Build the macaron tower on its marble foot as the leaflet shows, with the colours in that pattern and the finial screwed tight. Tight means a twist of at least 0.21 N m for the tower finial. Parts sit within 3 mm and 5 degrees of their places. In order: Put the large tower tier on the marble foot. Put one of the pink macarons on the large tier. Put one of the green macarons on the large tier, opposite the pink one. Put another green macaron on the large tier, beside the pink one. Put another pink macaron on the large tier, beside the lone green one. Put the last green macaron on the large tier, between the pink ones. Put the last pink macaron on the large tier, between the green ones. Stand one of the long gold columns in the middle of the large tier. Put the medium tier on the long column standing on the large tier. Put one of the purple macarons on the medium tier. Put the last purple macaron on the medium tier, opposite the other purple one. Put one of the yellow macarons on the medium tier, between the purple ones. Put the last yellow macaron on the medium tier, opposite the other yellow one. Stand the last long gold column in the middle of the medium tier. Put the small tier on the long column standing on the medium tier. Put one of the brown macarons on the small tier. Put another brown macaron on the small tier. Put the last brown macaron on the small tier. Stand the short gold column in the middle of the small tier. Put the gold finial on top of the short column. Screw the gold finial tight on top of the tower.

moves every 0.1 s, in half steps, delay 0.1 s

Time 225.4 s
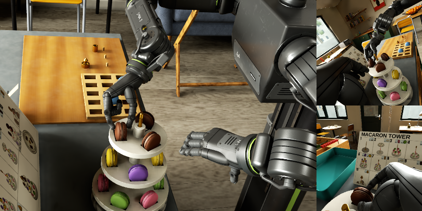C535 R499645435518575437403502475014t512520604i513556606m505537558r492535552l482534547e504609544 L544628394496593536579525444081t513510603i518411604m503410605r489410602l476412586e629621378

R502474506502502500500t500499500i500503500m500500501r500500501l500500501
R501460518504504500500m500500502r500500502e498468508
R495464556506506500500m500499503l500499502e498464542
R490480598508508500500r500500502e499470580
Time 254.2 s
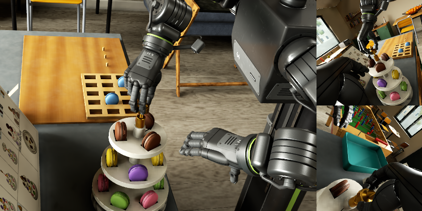C535 R511631435500600500455500411022t513521604i520554605m506556605r492536548l482534544e509584531 L544628394496593536579525444081t513510603i518411604m503410605r489410602l476412586e629621378

R502502502
R502506502
R502510502
R502512502
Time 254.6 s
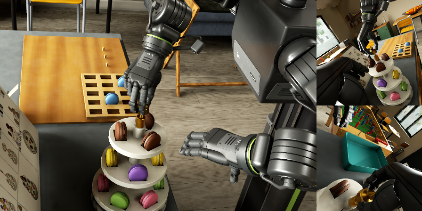C535 R511631435500600500455500411022t513521604i520554605m506556605r492536548l482534544e509584531 L544628394496593536579525444081t513510603i518411604m503410605r489410602l476412586e629621378

R502514502
R502514502
hold
R502504504
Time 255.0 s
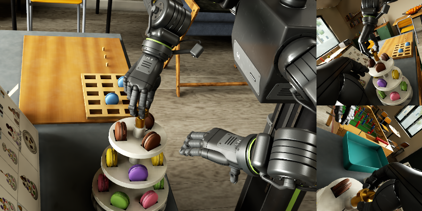C535 R511634435500600500455500411022t513521604i520554605m506556605r492536548l482534544e509585531 L544628394496593536579525444081t513510603i518411604m503410605r489410602l476412586e629621378

R502498504
hold
hold
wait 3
R502498504500528500500t500513497i499494499m499493498
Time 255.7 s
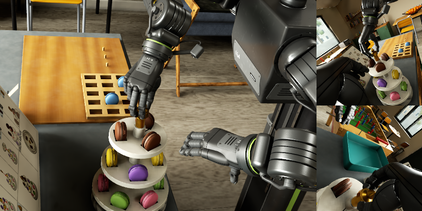C535 R511634435500600500455500411022t513521604i520554605m506556605r492536548l482534544e509585531 L544628394496593536579525444081t513510603i518411604m503410605r489410602l476412586e629621378

R502498504500556500500t500517496i499492498m499492497l500500499
R502498504500574500500
R500498504500580502500i498492498m500491497l500501499
R500498504500582502500r500501499e531474442
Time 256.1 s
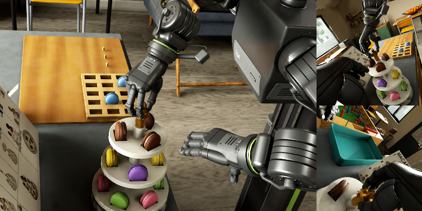C535 R511634435501600500432500427021t512522604i521554605m505557605r492536548l482534543e510583528 L544628394496593536579525444081t513510603i518411604m503410605r489410602l476412586e629621378

R500498504500580502500
R502498504500560502500
hold
hold
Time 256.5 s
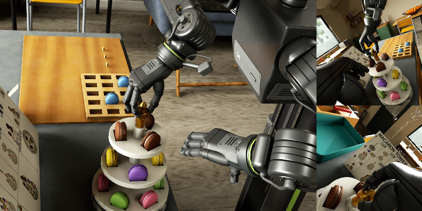C535 R511634435500600500409500459021t512522605i520555606m506557606r492536547l481535543e515579520 L544628394496593536579525444081t513510603i518411604m503410605r489410602l476412586e629621378

R502498504500504500500
hold
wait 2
R502500506500494500500t501508498i499496499m500495498
R502500506500486500500t500501500i500500501m500499500
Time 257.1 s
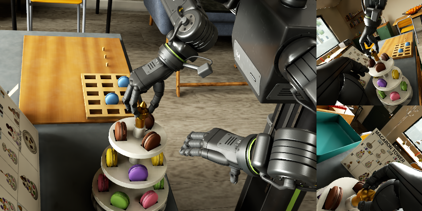C535 R511634435500600500407500462021t512522605i520555606m506557606r492536547l481535543e516579518 L544628394496593536579525444081t513510603i518411604m503410605r489410602l476412586e629621378

R502500506500464500500t500499500i500501500m500501500
R502500506500438500500t499498500i500501500m500502500e477512543
R502500506500410500500t499498500i500502499m500502500
R502500504500392500500t499498500i500502500m500503500
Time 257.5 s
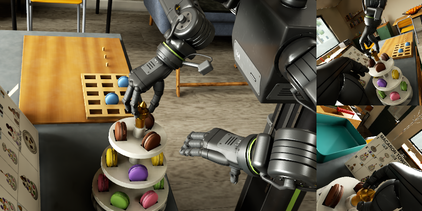C535 R511634435500600500414500449025t513520605i520557606m506558606r492536547l481535543e514580522 L544628394496593536579525444081t513510603i518411604m503410605r489410602l476412586e629621378

R502500502498380498500t500495500i499507499m500505500r500498502l501498502
R502498502498376500500t500497500r500499502l500499502
R502496502496374500500m500502500r500498506l500498505
R500496502496374500500i500501500r500500504l500500503
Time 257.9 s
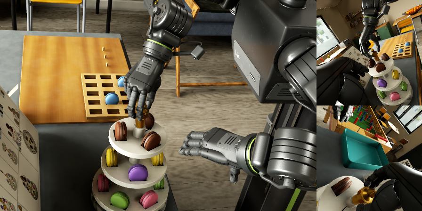C535 R511634435500600502459502409034t512516605i520563605m506563606r492535548l482534544e508587531 L544628394496593536579525444081t513510603i518411604m503410605r489410602l476412586e629621378

R498498502496374498500i501499500r500499502l500500502
R500498502496376498500r500500502l500500501e503564456
R502500502496380498500l500500501e513530441
R504498500496390498500i500499500e524496433
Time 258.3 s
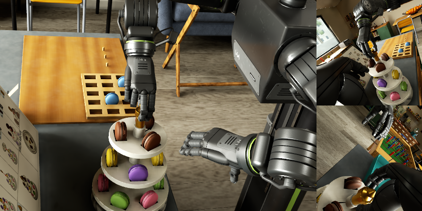C535 R510634436500600502526502404035t512516605i520563605m506563606r492534552l481534547e506599530 L544628394496593536579525444081t513510603i518411604m503410605r489410602l476412586e629621378

R504498500496422500500r500500502l501499502
R504494500496456500500
R502496502
hold
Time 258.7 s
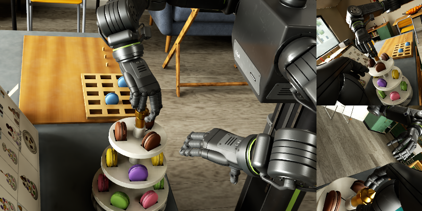C535 R511634435500600500569500427035t512516605i520563605m506563606r492534555l482533549e509598522 L544628394496593536579525444081t513510603i518411604m503410605r489410602l476412586e629621378

hold
hold
Rt500506500i500495500m500494500
hold
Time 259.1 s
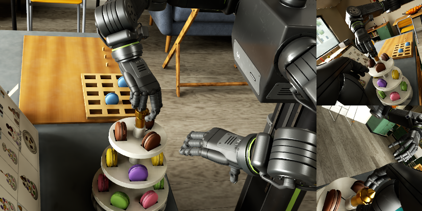C535 R511634435500600500570500429034t512516605i520562605m506563606r492534555l482532550e509598522 L544628394496593536579525444081t513510603i518411604m503410605r489410602l476412586e629621378

Rt500506500i500495500m500494500
Rt500501500i500495500m500494500
Ri500495500m500498499
Rt500504499i500499500m499497499
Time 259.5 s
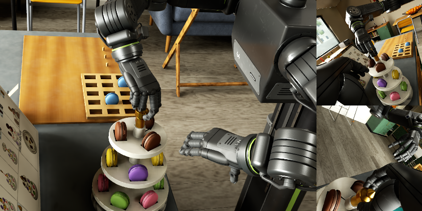C535 R511634435500600500570500429025t512519605i520557606m506557606r492534555l482532550e509598522 L544628394496593536579525444081t513510603i518411604m503410605r489410602l476412586e629621378

Rt501511498i499498499m499496498r500500499l500500499
Rt502517495i499495498m499493497r500500497l500500498
R502498504500514500500t502517495i499493498m500492497l501500498e498486508
R502498504500542500500i499492498l501500498e492468534
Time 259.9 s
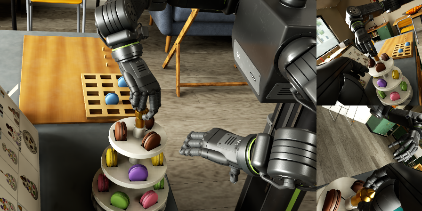C535 R510634435500600500570500429022t512522604i520557605m505556605r492534553l482533548e509598522 L544628394496593536579525444081t513510603i518411604m503410605r489410602l476412586e629621378

R504498504500574500500r500500498l501501498
R504498504500604500500r500500498l500500498
R504498504500622500500r500500498l500500498e511394549
R504496502498632500500
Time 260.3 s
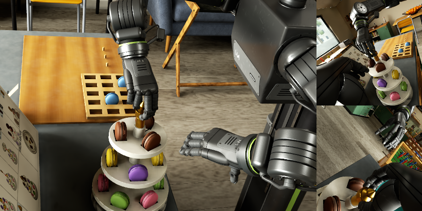C535 R510634435499600501536501407022t512522604i520556605m505556605r492534551l483533546e508592528 L544628394496593536579525444081t513510603i518411604m503410605r489410602l476412586e629621378

R504498504496636500500r500500498l500500498
R504498504496636500500e562386470
R504498504498636500500e543446456
R502498502498638502500r500501498l500501499e517508445
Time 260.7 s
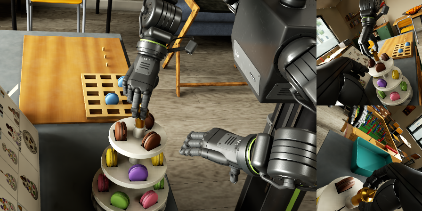C535 R511634435501600501463501407022t511522604i520556605m505556605r492534549l482533544e515570530 L544628394496593536579525444081t513510603i518411604m503410605r489410602l476412586e629621378

R502496502498638504500e504546430
R502496502498640504500
R502496502498632504500e544512404
R504496502500618504500r499501499l500501500e572476404
